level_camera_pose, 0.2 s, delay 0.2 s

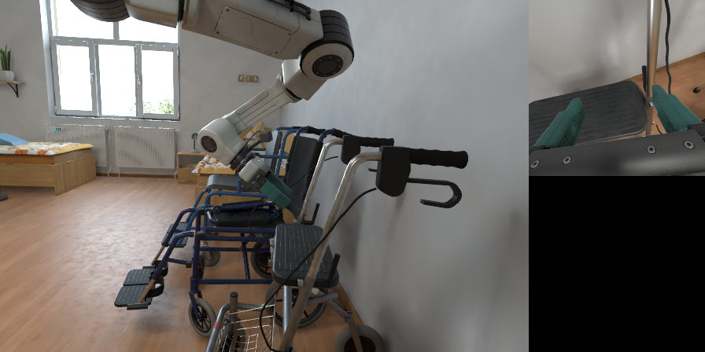R 59 192 749, 78 62 -9, -12 0 -99, 94. Camera 987, 1 19 98, 100 -4 0
R515548437578562491488500401094

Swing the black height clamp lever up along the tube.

R514548438578562491488500401094
